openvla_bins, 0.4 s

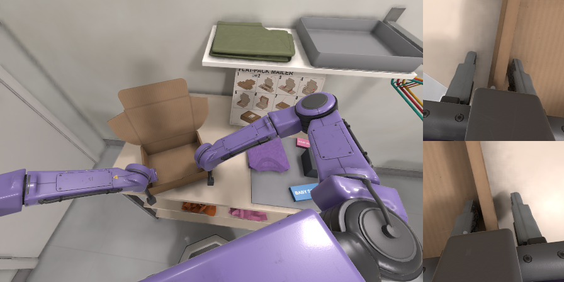R -20 90 760, -4 18 98, 95 -29 10, 44. L -272 158 709, -18 21 96, 94 -25 24, 44. Base. Head -20 54. Camera 1472, 0 -59 -81

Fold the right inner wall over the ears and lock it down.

131 128 128 131 136 127 120 124 130 129 124 112 130 120 128 128 128 128 128
